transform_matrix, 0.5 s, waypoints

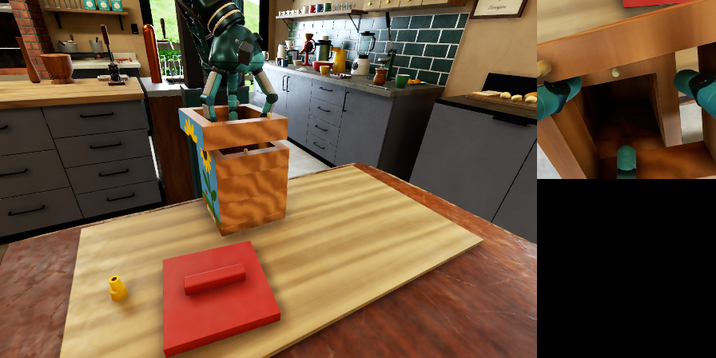R 408 -98 252, 5 -2 -100, -64 -77 -2, 88, tips 0 -51 154, 46 27 156, -46 27 156. Base. Camera 881 -261 400, -79 39 -48, 43 90 3
matrix: 0.764 -0.643 0.053 0.408 -0.643 -0.765 -0.020 -0.098 0.054 -0.019 -0.998 0.252; gripper: 0.088; thumb: 0.000 -0.051 0.154; index: 0.046 0.027 0.156; middle: -0.046 0.027 0.156
base: 0.000 0.000 0.000

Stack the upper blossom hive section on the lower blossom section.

matrix: 0.728 -0.686 -0.005 0.370 -0.686 -0.728 0.004 -0.067 -0.006 0.001 -1.000 0.235; gripper: 0.148; thumb: 0.000 -0.096 0.142; index: 0.093 0.054 0.135; middle: -0.095 0.054 0.135
